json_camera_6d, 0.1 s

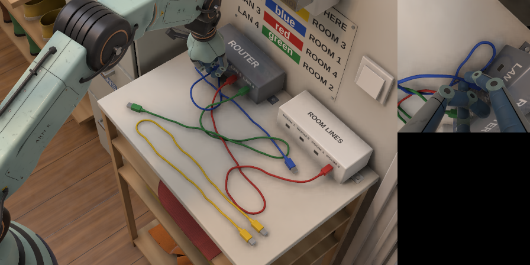R 28 -155 1468, 10 51 85, 79 -57 24, 17, tips 0 28 102, 9 4 148, -10 4 148. Base. Camera 1149, 0 -58 -82
{"arm": {"position": [0.028, -0.155, 1.468], "rotation": [-0.608, -0.647, 0.461, 0.787, -0.567, 0.243], "gripper": 0.017, "thumb": [0.000, 0.028, 0.102], "index": [0.009, 0.004, 0.148], "middle": [-0.010, 0.004, 0.148]}, "base": [0.000, 0.000, 0.000]}

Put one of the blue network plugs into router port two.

{"arm": {"position": [0.033, -0.157, 1.469], "rotation": [-0.608, -0.646, 0.462, 0.787, -0.566, 0.244], "gripper": 0.001, "thumb": [0.000, 0.028, 0.102], "index": [0.000, 0.001, 0.143], "middle": [0.001, 0.001, 0.143]}, "base": [0.000, 0.000, 0.000]}
